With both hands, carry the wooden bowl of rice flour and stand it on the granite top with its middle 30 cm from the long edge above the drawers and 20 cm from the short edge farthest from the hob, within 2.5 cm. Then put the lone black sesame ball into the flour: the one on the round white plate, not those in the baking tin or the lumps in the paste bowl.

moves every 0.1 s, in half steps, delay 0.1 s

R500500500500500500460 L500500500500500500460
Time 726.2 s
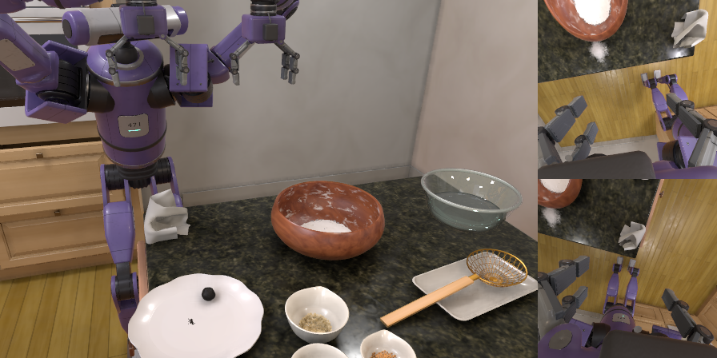C526 R434560485500600501406500466128e355519465 L497566520500600500406500466128e509523601

R509504496497500499460 L508504494499500498460
R524512489494500499460 L521510485495500496460
R544522479491500501500 L541518472492500496500
R566532472490498500500 L561528458491500494500
R581540466487498499460 L574534452491500494460
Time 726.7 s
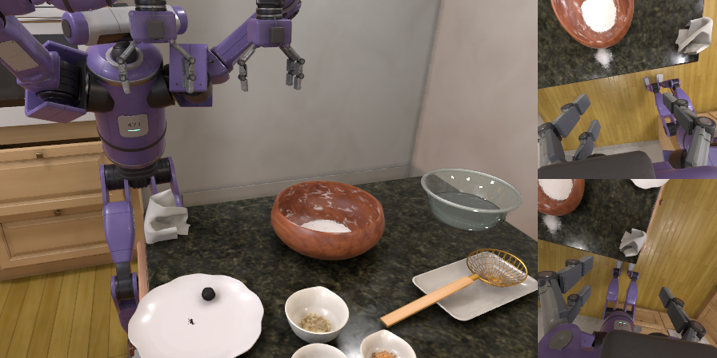C526 R441564482499600496406498466112e360519465 L503569515503600496406501466112e511524600

R585544461486500497460e569510506 L577536447488502494460
R585542461484500499464e570510510 L579534446487500492470
R586540463483498497500e574514512 L577534447486500490500
R586542463483498497500e573516515 L579534446486500490500
R585542461483498497500 L580536443486500490500
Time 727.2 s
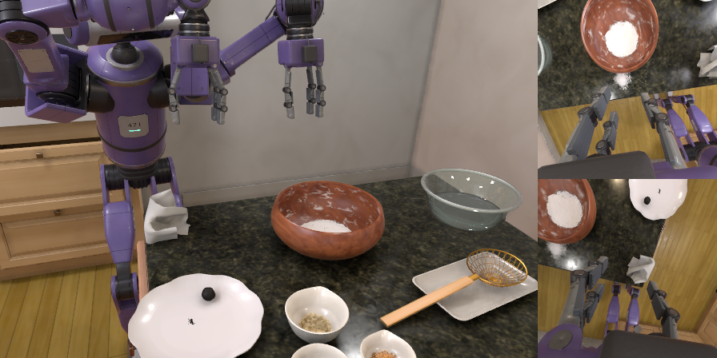C526 R464575471500599483406494465071e380523466 L524579501509599486406503466052e518532593

R587542460482498498500 L580536443486500490500
R588544462482498498500 L578536444486502490500
R586546463483498497500 L579538446486502490500
R583548462483498497500e573552518 L577540447486500490500
R580550462485498496500e571558519 L575544446487500492500
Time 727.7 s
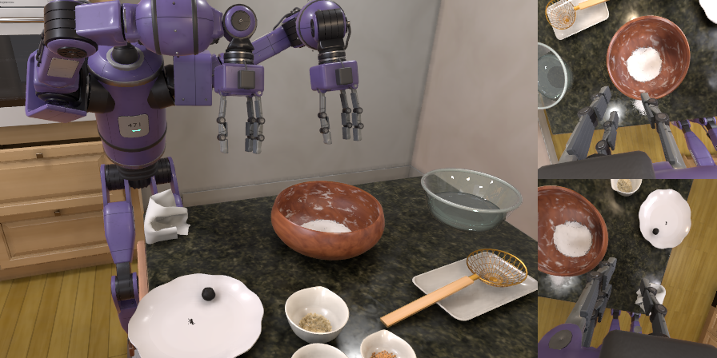C526 R487588460500595468407489465052e401530472 L546590486516595474406506466052e524540585

R577558464486498497500 L572548446487500492500
R571564469487500499500 L566556452488500494500
R562568474489500498500 L557562459489500495500
R545562481493498497500 L541558472492500496500
R524548489496498498500 L520546484
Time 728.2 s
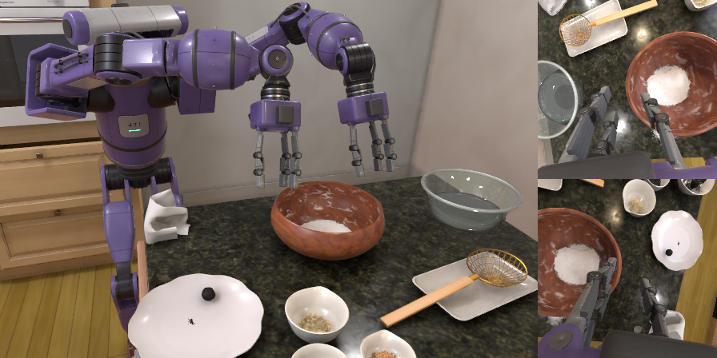C526 R505603453501591459407486467052e420546480 L563603474520592467406508466052e522535574

R508530494 L504526492
L499510498
hold
L500500500
hold
R500512500 L499510498
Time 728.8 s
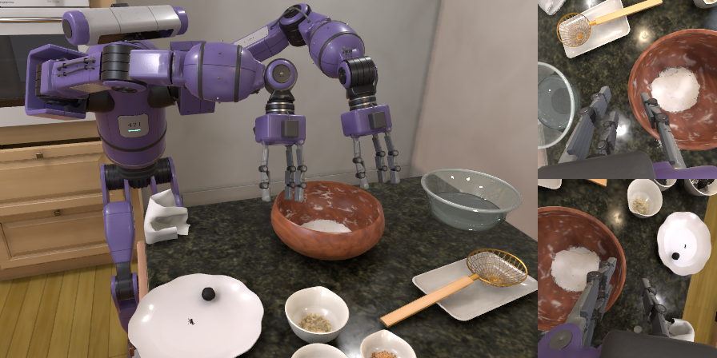C526 R508610451502591458407486466052e423551481 L565610472521591465406509466052e522536571

R500530500 L500528500
R500546500 L502546499
R502556499 L502556499
R502554499 L502554499
R500544500 L500544500
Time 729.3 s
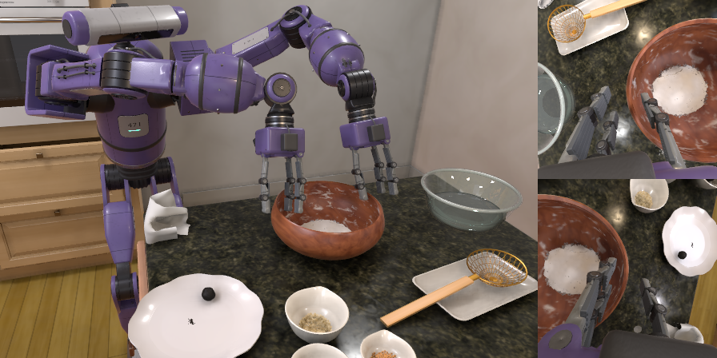C526 R508619451502591458407486466052e423555480 L565619472521591465406509466052e523537568

R500526500 L499526498
R500510500
hold
L498500501
R500500500500500500460 L498502501500500500460
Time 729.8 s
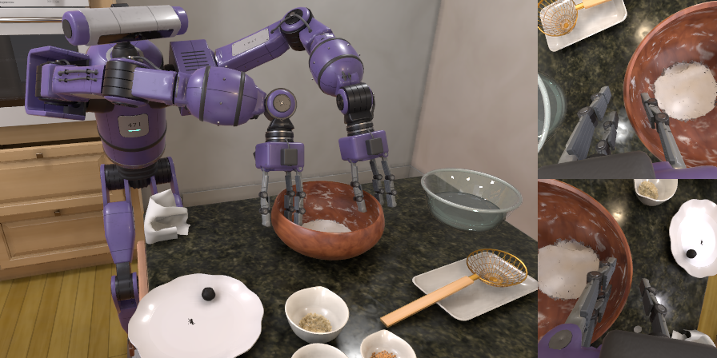C526 R508626451502591458407486466052e423559480 L565625471521591465406509466052e523538566

R500500500500500500460 L500500500500500500460
R500500500500500500460 L503500501500500500460
hold
R500500500500500500460 L500500500
R500500500500500500469 L499500498500500500460
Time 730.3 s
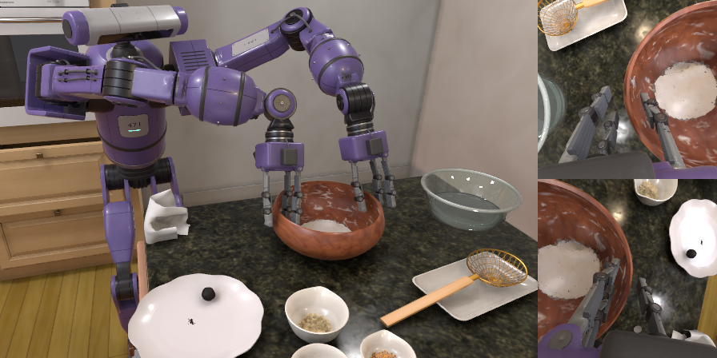C526 R508626451502591458407486466031e423559480 L566625472521591465406509466044e523539566

L497500499500500500472
hold
L501498502
R499492498 L501490502
R499482498 L501480502
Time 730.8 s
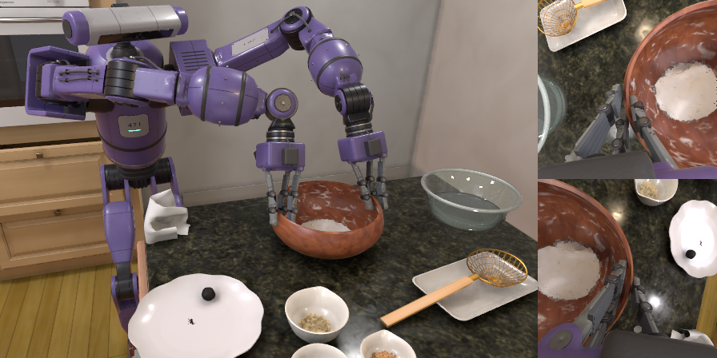C526 R508626451501590457407484466017e424559480 L565626471523591466407511466010e523538565

R494468499 L498466501
R488458501 L492456503
R483458500 L488456503
R483468500 L485466503
R487480499 L489480502e501498512
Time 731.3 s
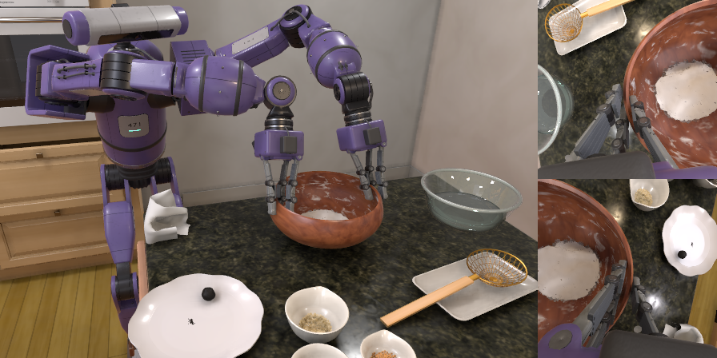C526 R507618451501590457407484466016e422554480 L564618472523591466406511467010e522537569

hold
hold
R494498499 L498496501
R484498501 L487494502
R468496503 L472494505
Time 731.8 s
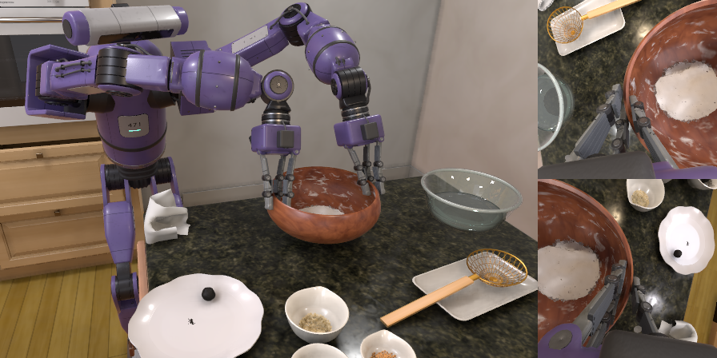C526 R505616451500590457408484466016e421552479 L562616472523591466406511467010e522535570

R447496505 L451494507
R431498506 L434496509
R416500509 L420498511
R409502512 L411502512e498496526
R413512511 L416512512e497494517
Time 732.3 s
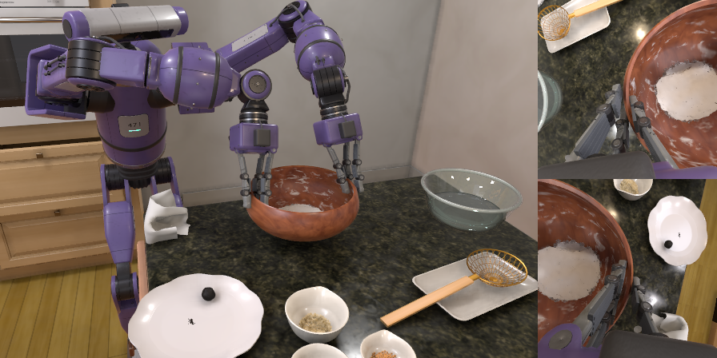C526 R491616453501590456407484465016e408546469 L548616474524591466407512466010e522534575

R425524508 L427522511e498496508
R450532505503502498500 L454530507e501500502
R475534503 L478532503
R491530501 L496528501
R497522499 L500520500
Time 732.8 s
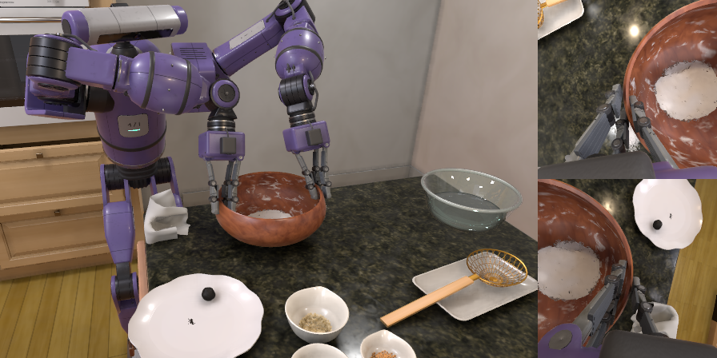C526 R475623456501590456408485465017e395545461 L532623476523591466407511466010e519530574

R497510499
hold
hold
L502500499
hold
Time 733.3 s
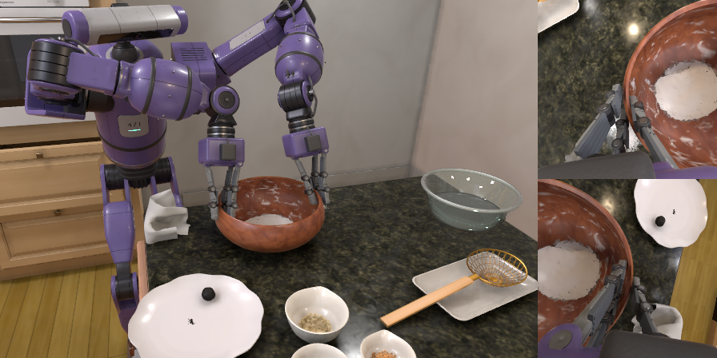C526 R475626456501590457408484465017e396547461 L532626476523591466406511466010e519531572

hold
R497502499502502496523 L500498500496498505529
hold
hold
hold
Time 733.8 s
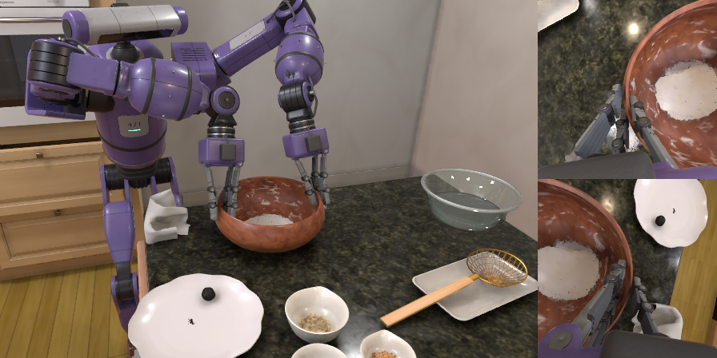C526 R475626456501590457407485466025e396547461 L532626477523591466407511466010e519531572

hold
hold
hold
hold
R500498500 L500496500
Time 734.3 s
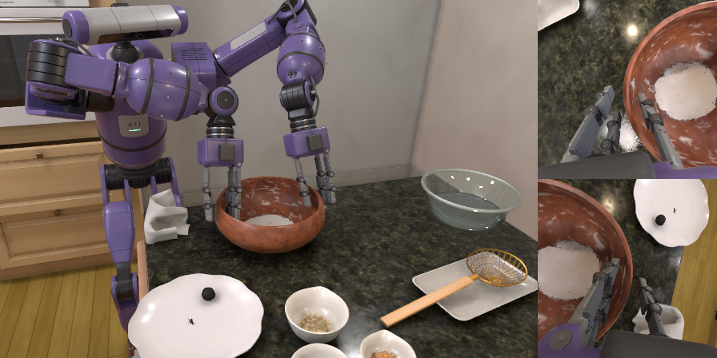C526 R475626456502591458407486466040e395547460 L532626476521591465407509466040e520532574

R500488500 L500480500
R500474500 L503460501
R500458500 L507432503498500501500
R498446497500502500500 L517412508498500504500
R498442480502508496500e483470504 L546418517499500506500e509518545
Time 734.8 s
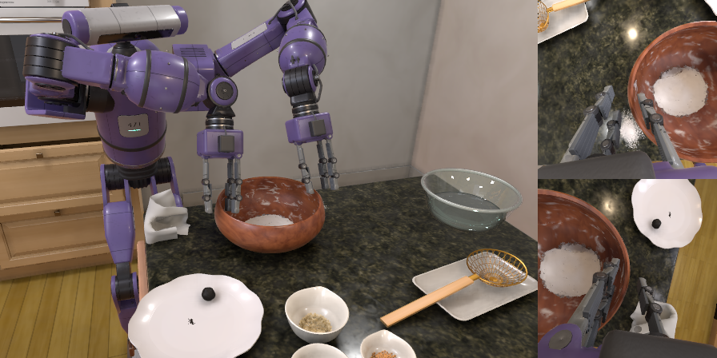C526 R475619455502591458407486466040e394545461 L533614477521591464406507465040e521533578

R499450460507514493500 L573438528499500506500e504514538
R497472436509518492500 L586456530499500506500e500506532
R497492425510520490500 L588468532499500506500e496500522
R496506420512524489500 L571476526499500503500
R496510420513526487500 L550484519499500503500
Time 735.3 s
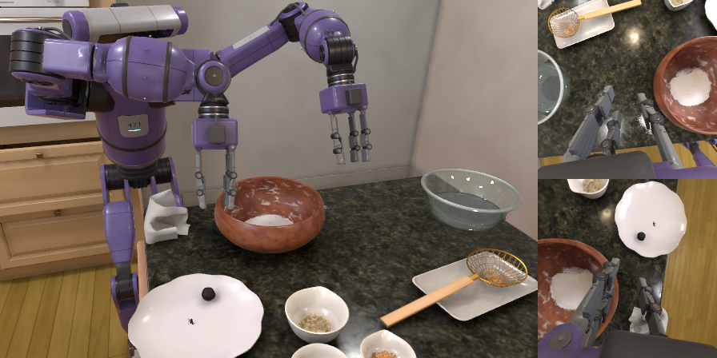C526 R474610443502593463403494478040e389542459 L551600483515591462406502466040e522536588

R496512423513528487500 L526490509
R494514421513528487500 L508498504
R496518423514528485500 L500500500
R497520425513528484500
R497528429511528488500
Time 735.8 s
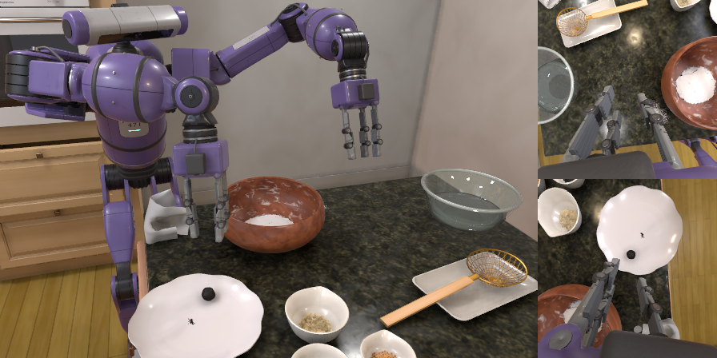C526 R472614421506597476400508505040e386551455 L558598486514591462406500466040e522536589

R497534436511526488500
R500536454509522489500
R498534470508518490500
R500528486504514492500
R500520493504508495500
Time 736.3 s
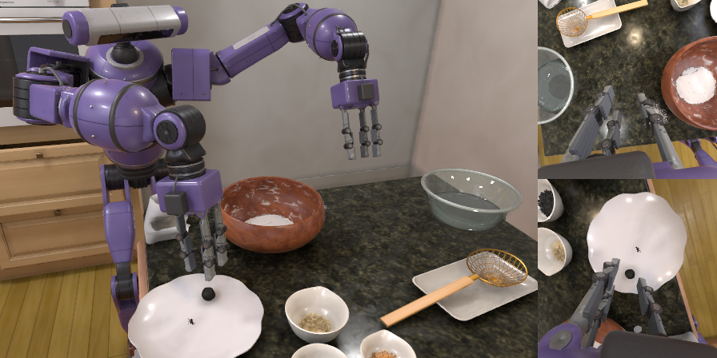C526 R472623406512598484406517529040e388561454 L558598486514591462406500466040e522536589

R499512498
R500506500500502500500
hold
R501498502
R501502502
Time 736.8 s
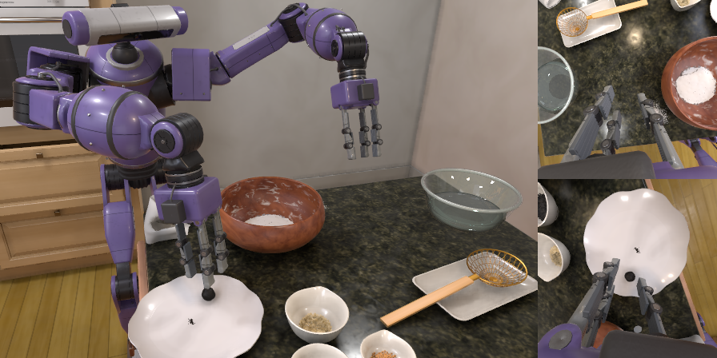C526 R472626405514598485407518533040e388563453 L558598486514591462406500466040e522536589

R500518500
R499538498
R499552498
R499554498
R499542498
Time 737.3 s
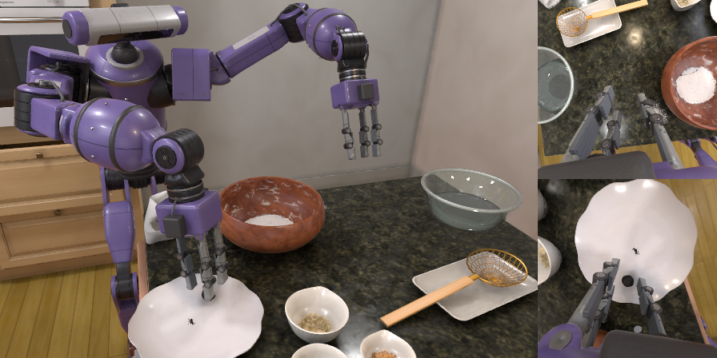C526 R471633405514598485407518533040e388566453 L558598486514591462406500466040e522536589

R499528498
R500514500
hold
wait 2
R500500500500500500481
hold
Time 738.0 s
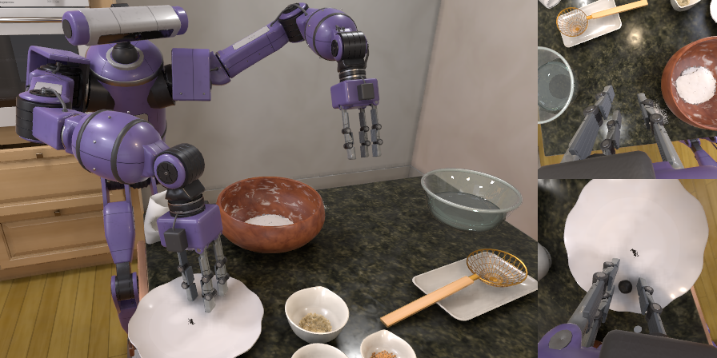C526 R471640405514598485407518533040e388570453 L558598486514591462406500466040e522536589

hold
hold
hold
hold
R500494500
R500482500
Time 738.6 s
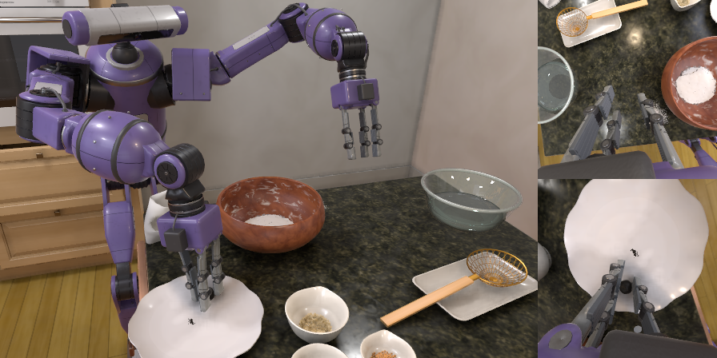C526 R471640405514598485407518533022e388570453 L558598486514591462406500466040e522536589

R501464502
R503450508
R505452511
R506464513
R505478511
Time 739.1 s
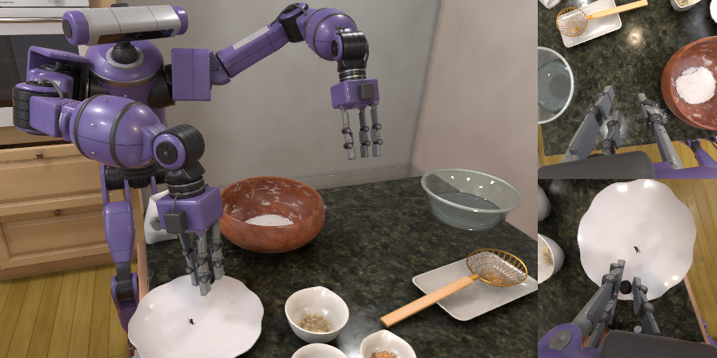C526 R472631406514598485407518533022e388565453 L558598486514591462406500466040e522536589

hold
hold
hold
R505484507
R509464516
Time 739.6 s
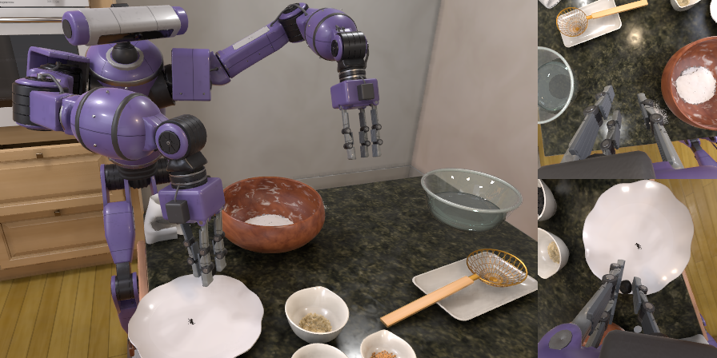C526 R473627408514598485407518533022e388563453 L558598486514591462406500466040e522536589

R516440530e507458510
R522430546
R531434563
R539450578
R543470587
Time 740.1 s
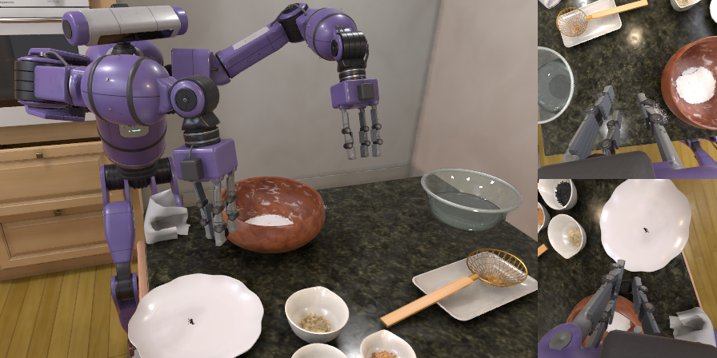C526 R478612418514598485407518533022e390554456 L558598486514591462406500466040e522536589

R546486592
R547496594
R547500594
R547506594
R545516590
